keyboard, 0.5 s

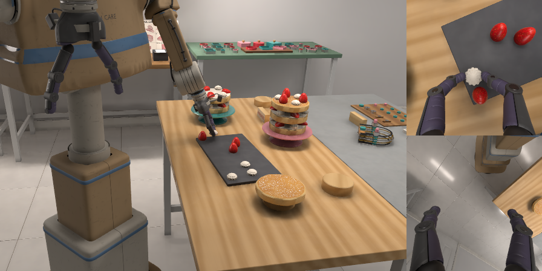R -204 222 677, 0 100 0, 61 0 79, 126, tips 0 -74 146, 0 74 147. L 59 622 1484, 39 92 -3, -6 0 -100, 28, tips 0 21 146, 0 -24 147. Base. Camera 1522, 1 40 92, 100 -3 0

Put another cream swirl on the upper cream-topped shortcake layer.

R> a1 L> a11 r81 w54 k1 q25 j3 x15
